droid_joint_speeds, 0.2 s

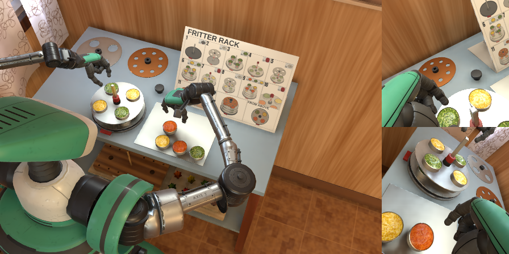R joints 81 45 -75 93 100 -64 -39, 522 -90 92, 0 -1 -100, 17 98 -1, 42, tips 15 7 125, 15 85 126, 6 44 74, -10 40 66, -21 39 59. L joints -60 107 67 119 79 -44 55, 513 190 164, 0 -36 -93, -100 7 -2, 19, tips 15 -23 124, 15 -71 125, 6 -43 74, -10 -40 66, -21 -39 60. Torso joints 233. Base. Camera -187 -507 1213, 51 25 -83, 43 -90 -1

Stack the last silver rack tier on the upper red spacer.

[0.05, 0.01, -0.03, 0.01, 0.03, 0.00, 0.01, 0.56, 0.000, 0.000, 0.000, 0.000, 0.000, 0.000, 0.000, 0.000, 0.000, 0.000, 0.000, 0.000, 0.000, 0.000, 0.000, 0.63, -0.11, -0.60, -0.04, -0.10, -0.06, 0.11, 0.80, 0.000, 0.000, 0.000, 0.000, 0.000, 0.000, 0.000, 0.000, 0.000, 0.000, 0.000, 0.000, 0.000, 0.000, 0.000, -0.008, 0.000, 0.000, 0.00]
